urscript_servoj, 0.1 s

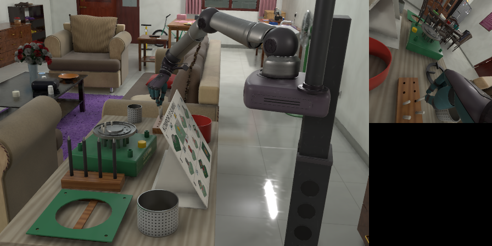R joints 32 82 -11 41 -131 -74 56, 606 -270 122, -1 0 -100, 39 92 -1, 0, tips 15 39 124, 17 55 126, 7 43 66, -10 41 58, -22 41 53. Torso joints 858. Base. Camera -37 1343 666, 29 -89 -35, -95 -31 3
servoj([0.5655, 1.4355, -0.1909, 0.7205, -2.2883, -1.2926, 0.9852])
rq_move(255)
set_thumb([0.015, 0.039, 0.124])
set_index([0.017, 0.055, 0.126])
set_middle([0.007, 0.043, 0.066])
set_ring([-0.010, 0.041, 0.058])
set_little([-0.022, 0.041, 0.053])
set_torso([0.858])
set_base([0.000, 0.000, 0.0000])

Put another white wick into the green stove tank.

servoj([0.4998, 1.2682, -0.1527, 0.9436, -2.2921, -1.2267, 0.9818])
set_thumb([0.017, 0.048, 0.122])
set_index([0.018, 0.045, 0.123])
set_middle([0.007, 0.044, 0.065])
set_ring([-0.011, 0.042, 0.058])
set_little([-0.022, 0.042, 0.052])
